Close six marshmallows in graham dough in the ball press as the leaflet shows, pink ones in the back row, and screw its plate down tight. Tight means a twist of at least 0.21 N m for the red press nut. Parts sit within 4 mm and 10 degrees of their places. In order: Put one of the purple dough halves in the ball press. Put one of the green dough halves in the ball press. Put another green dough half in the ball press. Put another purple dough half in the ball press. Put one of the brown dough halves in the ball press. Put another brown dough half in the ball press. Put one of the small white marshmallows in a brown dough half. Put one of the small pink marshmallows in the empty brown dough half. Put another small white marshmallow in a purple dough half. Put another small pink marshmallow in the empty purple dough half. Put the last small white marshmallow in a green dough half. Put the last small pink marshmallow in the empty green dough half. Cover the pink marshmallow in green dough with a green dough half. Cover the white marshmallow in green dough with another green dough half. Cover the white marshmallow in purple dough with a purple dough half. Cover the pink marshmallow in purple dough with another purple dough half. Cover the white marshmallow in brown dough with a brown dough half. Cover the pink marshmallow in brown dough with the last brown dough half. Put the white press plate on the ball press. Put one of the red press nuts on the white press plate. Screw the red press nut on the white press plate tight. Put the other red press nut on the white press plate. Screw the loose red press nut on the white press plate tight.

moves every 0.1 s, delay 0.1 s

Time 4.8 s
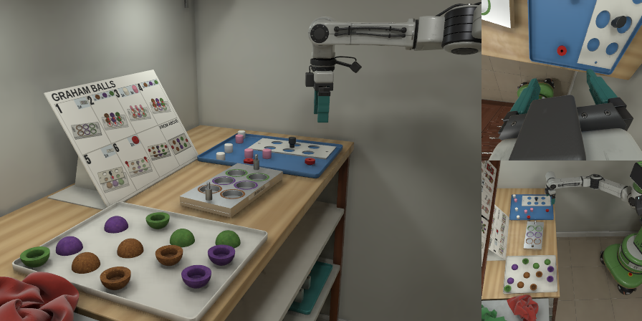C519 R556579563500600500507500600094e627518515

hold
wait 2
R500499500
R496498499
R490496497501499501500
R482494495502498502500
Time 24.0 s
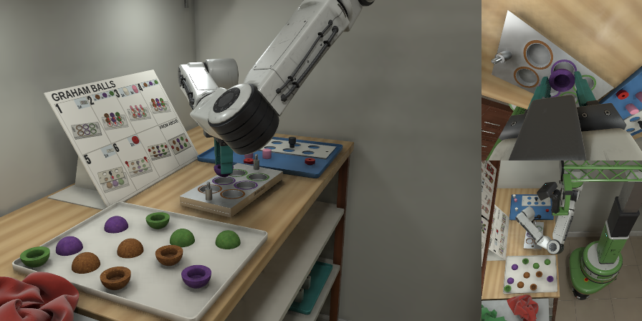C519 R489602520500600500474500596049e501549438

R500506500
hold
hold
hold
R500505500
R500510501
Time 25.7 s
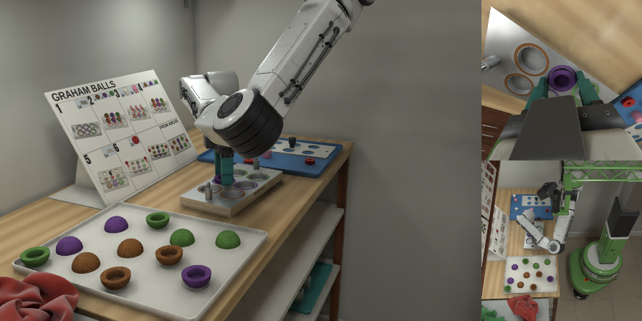C519 R489608520500600500474500597058e502551438

R500496500
R499490499
R496483493
R491477483
R484476472
R478479464e506476471
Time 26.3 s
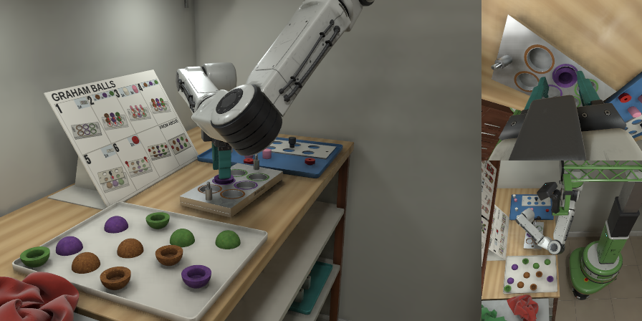C519 R487602517500600500474500597058e502548436

R475486458500500500508e511475469
R474491456e514477471
R473496455
R473499455
R473502455
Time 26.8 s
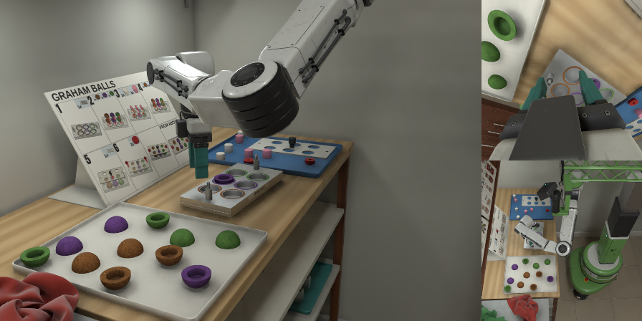C519 R474595496500600500474500597066e508536420

R473504455
R475507458
R477510461e509491491
R482512469
R488513479
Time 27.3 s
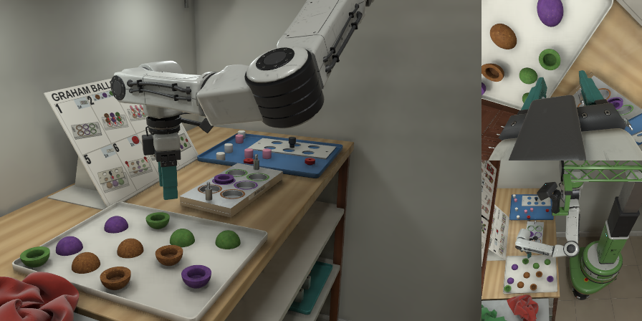C519 R460598473500600500474500597066e515530412

R494511490
R498506497
R499503499
R500501500
hold
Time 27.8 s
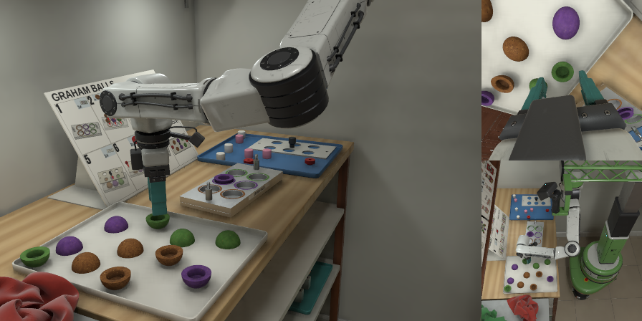C519 R456602467500600500474500597066e517531412

hold
hold
R500506501
R499512502
R499516502
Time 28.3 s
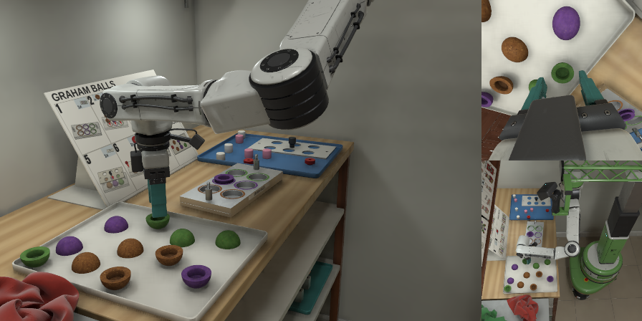C519 R456604468500600500474500597066e517532412

R499517501500500500480
R500512500
hold
hold
R500500500
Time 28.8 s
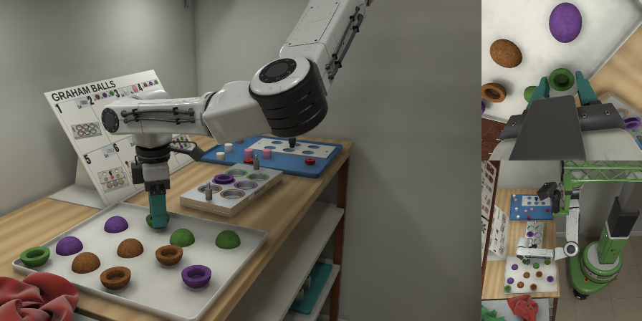C519 R456610468500600500474500597050e517535414

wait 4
R500494500
R501486501
R505475505e497487494
R511467512
R520466521
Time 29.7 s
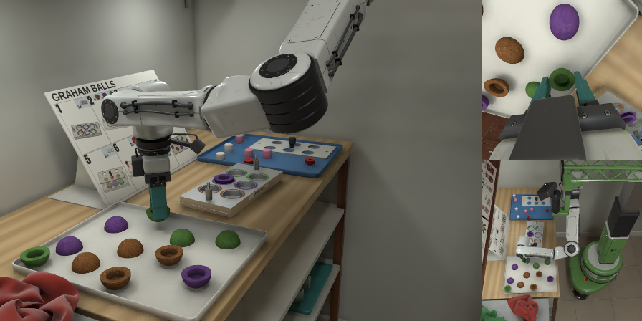C519 R456604469500600500474500597048e516532413

R528471530
R533479536
R535486539
R537493540e488510512
R537498541
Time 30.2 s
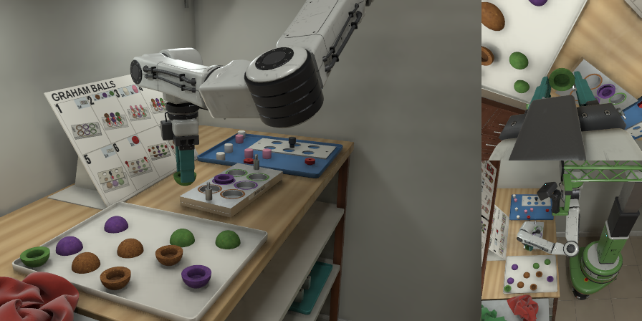C519 R471591484499600500474500597048e514532414

R537502541
R537504541
R537507540e484521528
R537510540e475512529
R537513539e475513532
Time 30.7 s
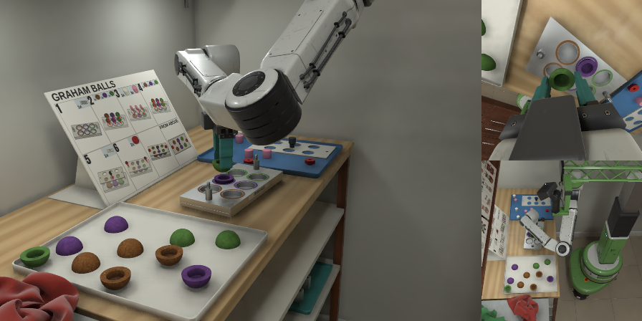C519 R491592506500600500474500597048e507541425

R535516538e476514536
R532520535e480514536
R527523529e489516532
R517523518e499514519
R508519508e504509507
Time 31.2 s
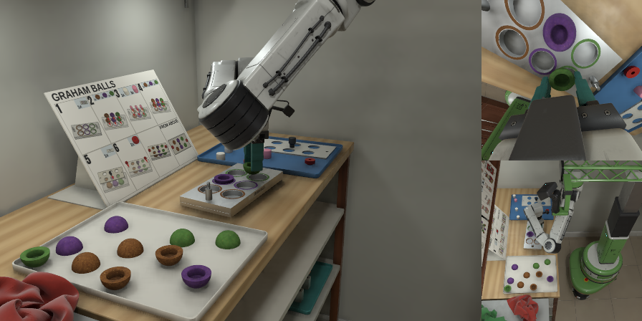C519 R509602524500600500474500597048e496549443

R502512502
R500506500
hold
R500500500
R500500500
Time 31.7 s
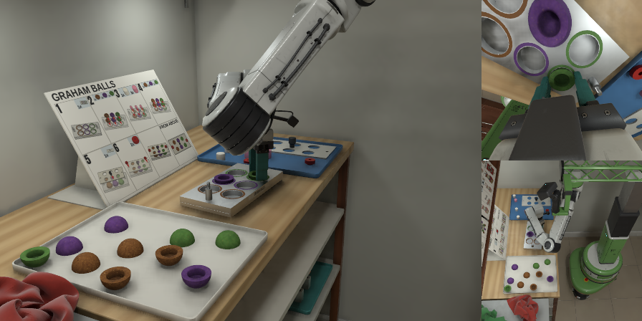C519 R511608526500600500474500597048e497551444

hold
hold
R500500500499500500509
hold
hold
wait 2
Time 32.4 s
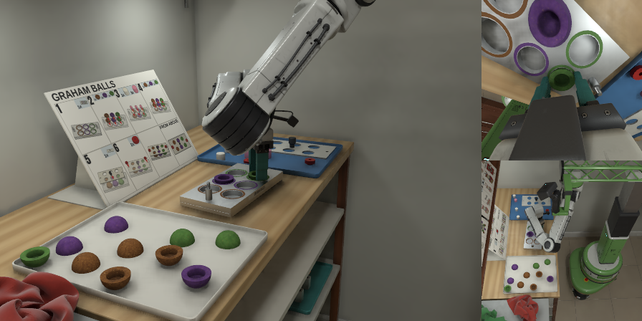C519 R511608526500600499474501597053e497551445

hold
R499496499
R497490497
R491484491
R481480482
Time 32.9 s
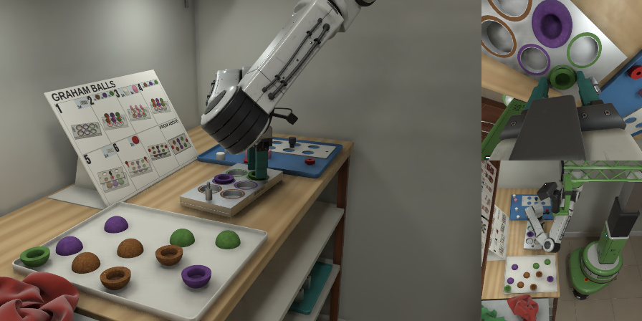C519 R510605525500600499474501597057e497551444

R471480473
R465483467
R462487464500500500508
R461490463
R460492462e511470470
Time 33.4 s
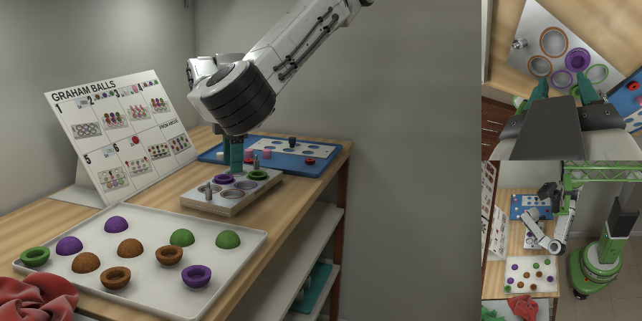C519 R493596510500600499474501597057e498538429

R460494462e511472474
R460495462
R460496463
R460497462
R460497462
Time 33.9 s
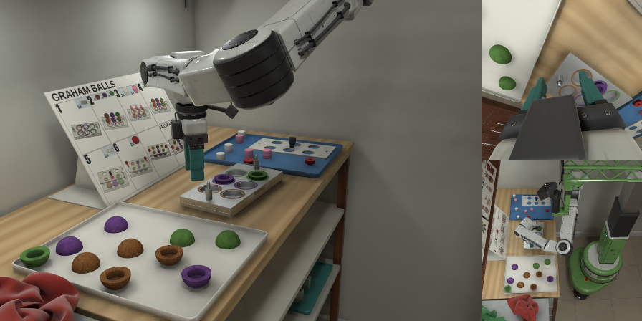C519 R471594490500600499474501597065e504525416

R460498462e504486491
R460499462e501487494
R460500463e499490497
R460500463e497493499
R460501462e494495502
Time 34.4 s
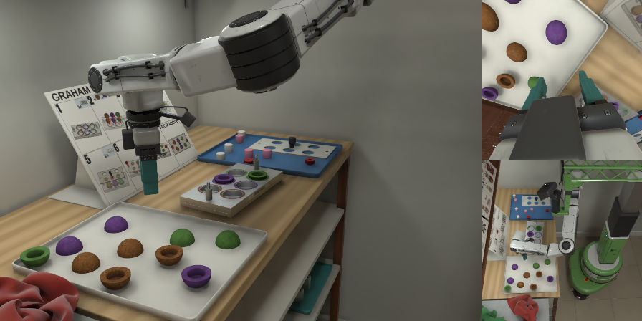C519 R449593470500600499474501597065e506518412

R460502462e491496504
R460502462e489497506
R460504463e486499509
R460504463e483500512
R460506463e480501515
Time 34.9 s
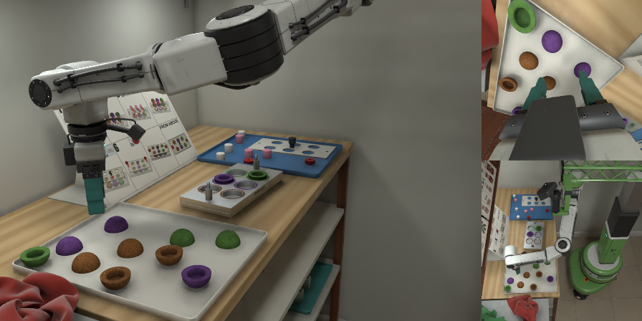C519 R428595450500600500474500597065e501517415

R462508464e478502518
R464511467e476503522
R471512474
R481514483
R490511491
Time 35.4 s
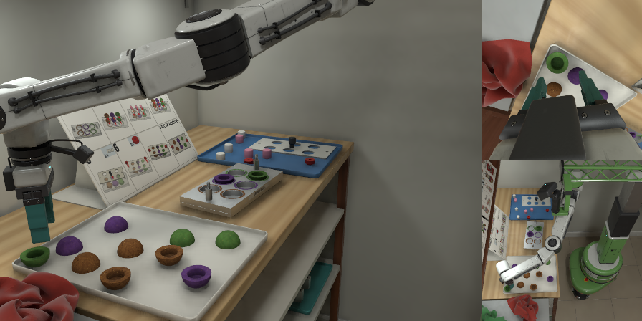C519 R409600434500600500474500597065e489518426

R496507497
hold
R500501501
R501500500500500500500
hold
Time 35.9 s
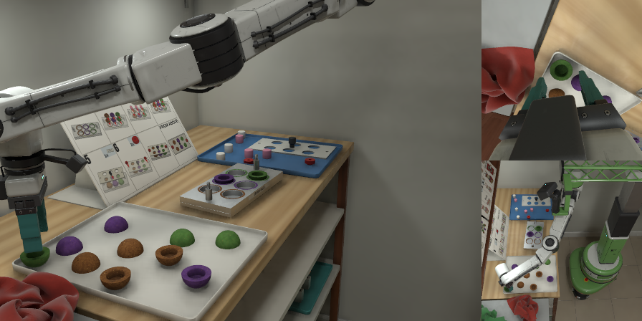C519 R408602432500600499474501597065e487519429

hold
R497506500
R495512499
R496517499
R498516499500500500480
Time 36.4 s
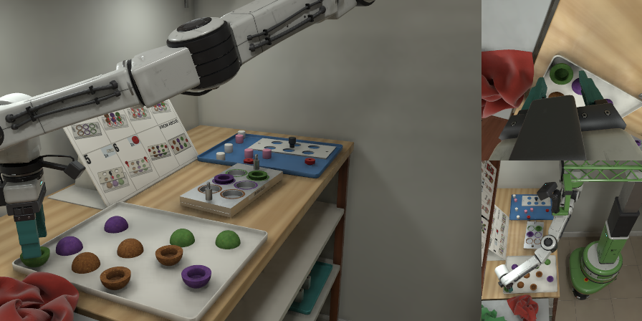C519 R406606432500600500474500597065e485521431

R500512500
R500505500
hold
hold
hold
hold
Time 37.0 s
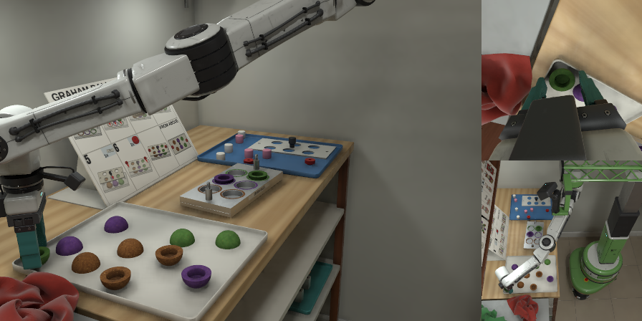C519 R406610432500600500474500597065e484523435

hold
hold
hold
R501492501
R503484503
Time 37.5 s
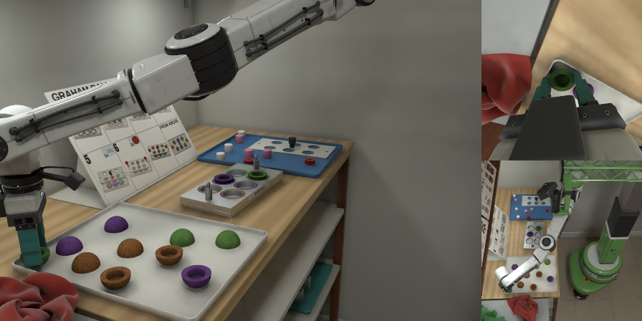C519 R406610432500600500474500597048e484523435

R510476512
R519472522e520486472
R528474532e523486471
R534478538e522489475
R536483542e520494481
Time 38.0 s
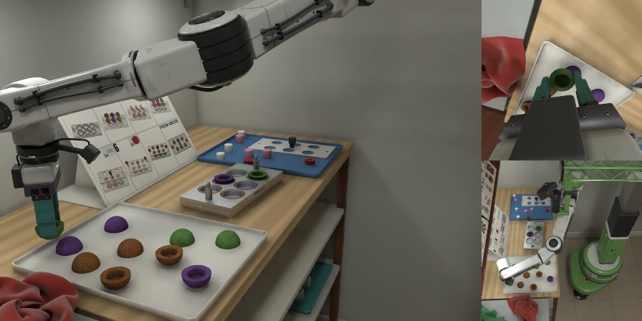C519 R414599440500600499474501597048e492518423

R537487542e516496486
R537490543e512498490
R537492544e508500494
R538494544e505501497
R538495544e503503499
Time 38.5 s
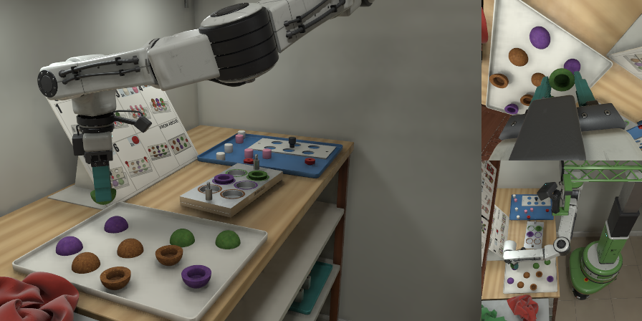C519 R433592462499600499474501597048e499516416

R538496544e500505502
R537497544e497506504
R537499544e494508507
R537500544e491511511
R537501544e488511514
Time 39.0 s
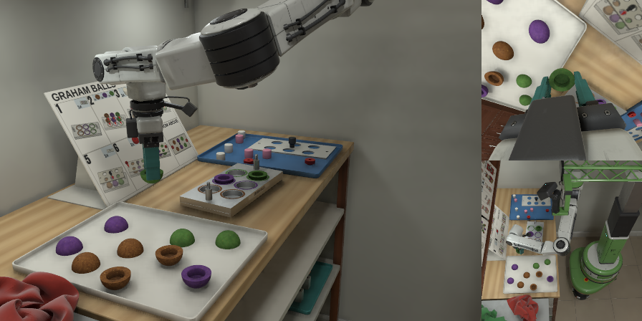C519 R453590485500600499474500597048e499518417

R538502543
R538504543
R537505543
R537506543e482519529
R537508543e482520533
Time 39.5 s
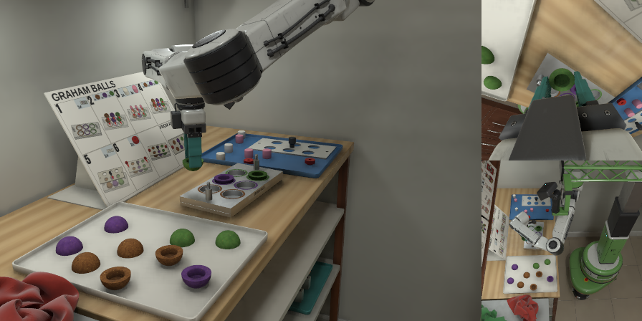C519 R473592508500600499474500597048e492527427

R536511542e485523536
R535514541e488525539
R532519537
R527524531
R517524519
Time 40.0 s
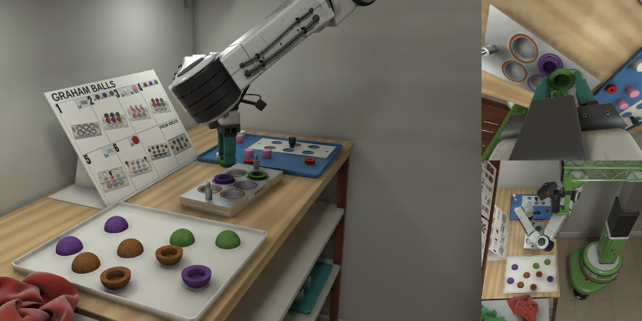C519 R493599529500600499474501597048e485539447

R508521508
R501513502
R500506501
R500502500
hold
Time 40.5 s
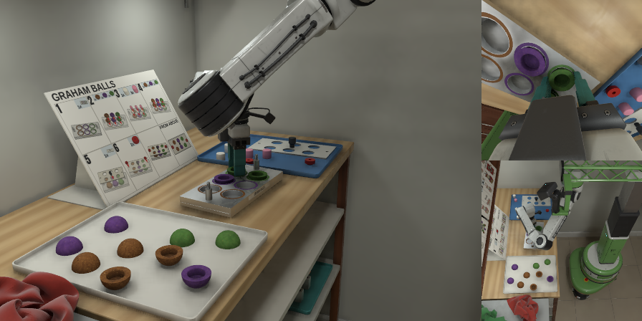C519 R497608534500600500474501597048e486545452

hold
R500500500500500500510
hold
hold
hold
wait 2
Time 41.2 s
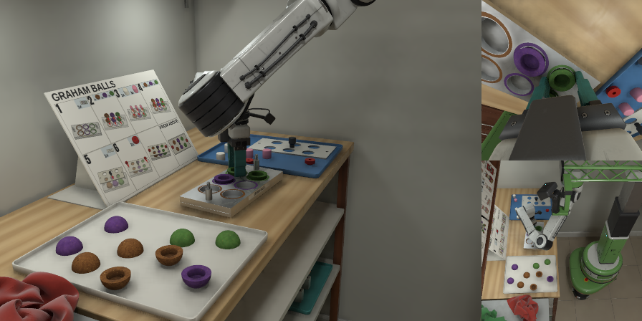C519 R497608534500600500474500597057e487545452

R500496499
R500489498
R498482489
R497480473e502481473
R495481457
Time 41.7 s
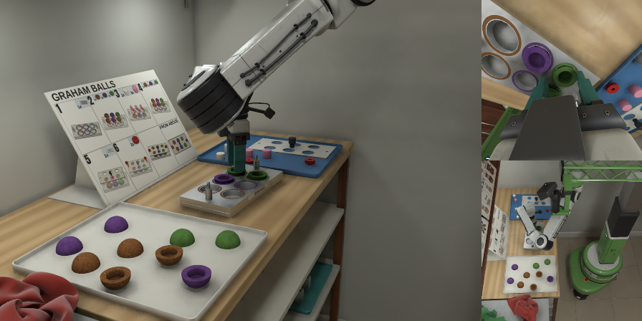C519 R497603531500600500474500597058e486543450

R494485449
R494490445500500500508
R494493443
R493494443e535466451
R493495444e537464456
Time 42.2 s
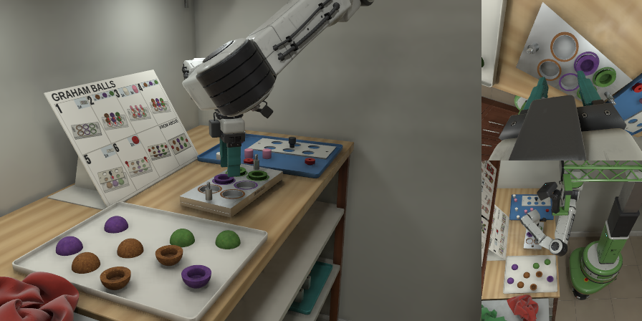C519 R493597503500600500474500597064e497529424

R493497443e541465461
R493498443e544467466
R494499443e544468471
R493499443
R493500443
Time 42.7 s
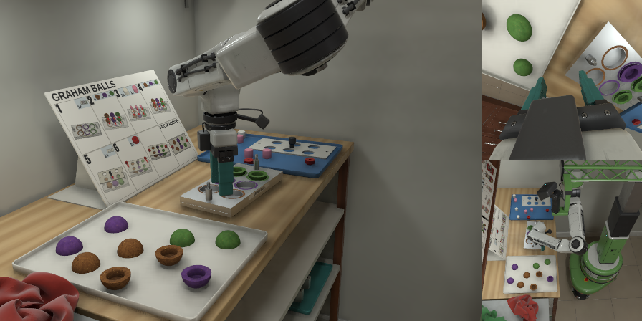C519 R489595473500600500474500597066e519511403

R493501443
R493502443
R493502443
R494503444e526486495
R494504444e520488497
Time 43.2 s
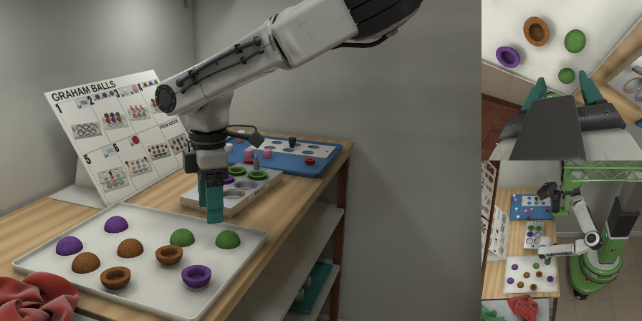C519 R484596443500600500474500597066e539500396

R493505445
R493507448
R495509457
R497510471
R498509484
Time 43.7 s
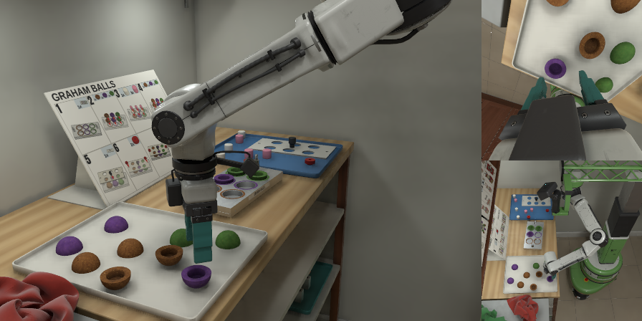C519 R481600417500600500474500597066e548498395

R499506494
hold
R500501500
R500500500
hold
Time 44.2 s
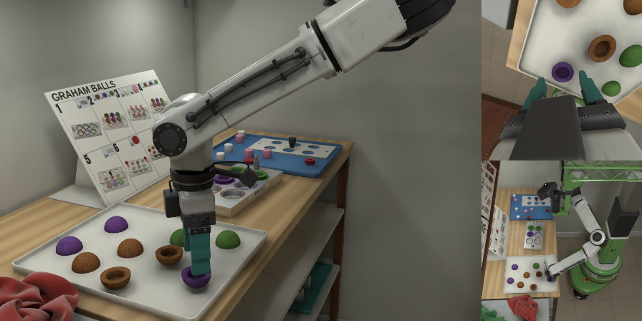C519 R481603414500600500474500597066e548500395

hold
hold
R500506501
R499513501
R499517501
R499516501500500500480e493510502
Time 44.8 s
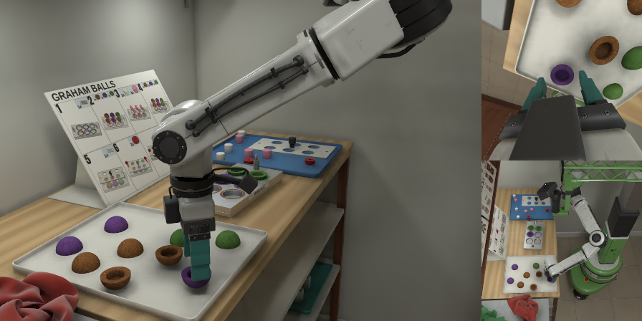C519 R480606414500600500474500597066e547502395

R500511501e495505501
R500505500
R500501500
hold
hold
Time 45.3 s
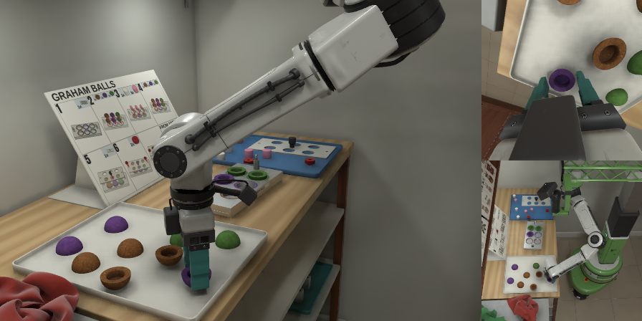C519 R480610414500600500474500597053e546505396

hold
hold
R500499500500500500496
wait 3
R501494503
R502488507
R504484519
